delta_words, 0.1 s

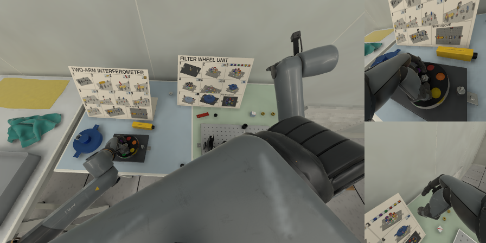R 414 354 481, -26 77 59, 92 1 39, 19, tips 17 22 123, 26 71 125, 6 44 75, -13 40 66. L -303 640 212, 28 94 17, 62 -4 -78, 15, tips 18 -24 108, 26 -67 109, 6 -45 64, -14 -42 56. Base. Head -28 60. Camera 673, 0 87 49, 100 0 0

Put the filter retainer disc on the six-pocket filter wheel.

R right 0 open 1t500500500i500500500m500500500r500500500 L right 0 tipaway 0 close 15t501494498i499507497m500500500r500500500
